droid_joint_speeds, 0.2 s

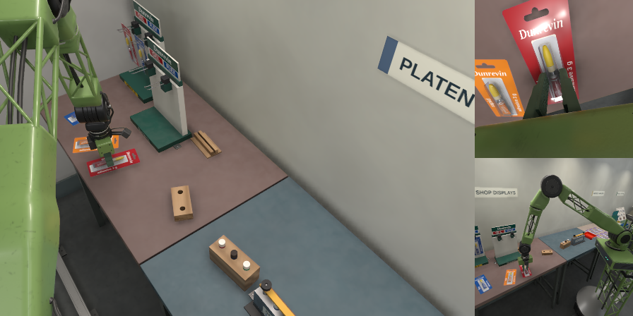R joints -8 58 107 -1 14 73, 824 109 825, 0 0 -100, -90 -44 0, 21. Torso joints 795. Base. Camera -131 -332 1844, 70 0 -72, 2 -100 1

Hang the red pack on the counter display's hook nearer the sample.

[0.01, -0.15, 0.07, 0.08, -0.06, -0.08, 0.81, 0.000, 0.000, 0.000, 0.00]
